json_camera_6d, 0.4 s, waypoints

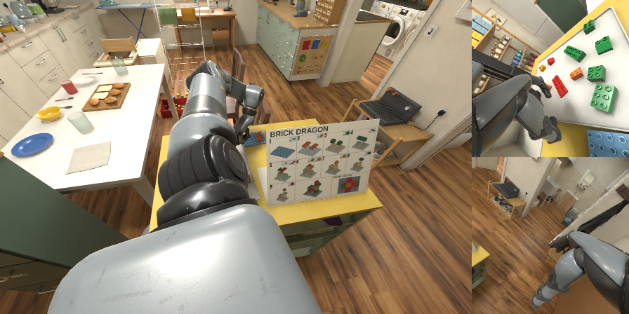R 547 69 193, 0 66 75, 95 -25 21, 96, tips 17 -13 122, 29 106 123, 6 107 125, -18 107 121. L 25 -62 819, 15 79 59, 69 -51 51, 25, tips 17 -18 107, 27 -75 109, 6 -44 75, -13 -40 66. Base. Head 71 49. Camera 1510, 0 -66 -75
{"right": {"position": [0.547, 0.069, 0.193], "rotation": [-0.327, -0.712, 0.621, 0.945, -0.248, 0.214], "gripper": 0.096, "thumb": [0.017, -0.013, 0.122], "index": [0.029, 0.106, 0.123], "middle": [0.006, 0.107, 0.125], "ring": [-0.018, 0.107, 0.121]}, "left": {"position": [0.025, -0.062, 0.819], "rotation": [-0.707, -0.330, 0.625, 0.690, -0.514, 0.509], "gripper": 0.025, "thumb": [0.017, -0.018, 0.107], "index": [0.027, -0.075, 0.109], "middle": [0.006, -0.044, 0.075], "ring": [-0.013, -0.040, 0.066]}, "base": [0.000, 0.000, 0.000], "head": [1.238, 0.854]}

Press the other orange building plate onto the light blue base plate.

{"right": {"position": [0.546, 0.070, 0.193], "rotation": [-0.327, -0.713, 0.620, 0.945, -0.246, 0.215], "gripper": 0.096, "thumb": [0.017, -0.013, 0.122], "index": [0.029, 0.106, 0.124], "middle": [0.006, 0.107, 0.125], "ring": [-0.018, 0.107, 0.121]}, "left": {"position": [0.005, -0.040, 0.799], "rotation": [-0.956, -0.033, 0.292, 0.228, -0.709, 0.667], "gripper": 0.025, "thumb": [0.017, -0.018, 0.107], "index": [0.026, -0.075, 0.109], "middle": [0.006, -0.044, 0.075], "ring": [-0.013, -0.040, 0.066]}, "base": [0.000, 0.000, 0.001], "head": [1.238, 0.854]}
